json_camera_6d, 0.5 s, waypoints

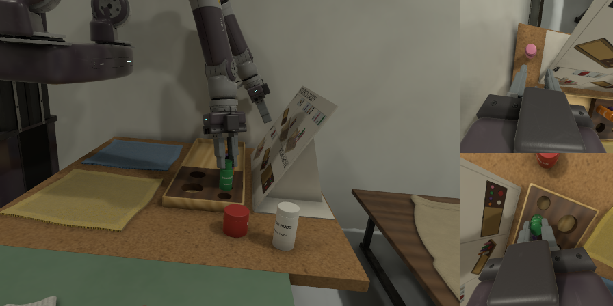R -7 24 759, 6 100 7, -89 9 -46, 23. L 132 -126 1108, 40 89 23, -7 28 -96, 39. Base. Camera 1134, 8 -95 -31
{"right": {"position": [-0.007, 0.024, 0.759], "rotation": [0.460, 0.033, -0.887, -0.886, 0.085, -0.456], "gripper": 0.023}, "left": {"position": [0.132, -0.126, 1.108], "rotation": [0.912, -0.370, -0.174, -0.069, 0.280, -0.957], "gripper": 0.039}, "base": [0.000, 0.000, 0.000]}

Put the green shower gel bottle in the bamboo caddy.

{"right": {"position": [-0.007, 0.024, 0.759], "rotation": [0.453, 0.033, -0.891, -0.890, 0.081, -0.449], "gripper": 0.036}, "left": {"position": [0.132, -0.127, 1.108], "rotation": [0.912, -0.371, -0.174, -0.069, 0.280, -0.957], "gripper": 0.039}, "base": [0.000, 0.000, 0.000]}
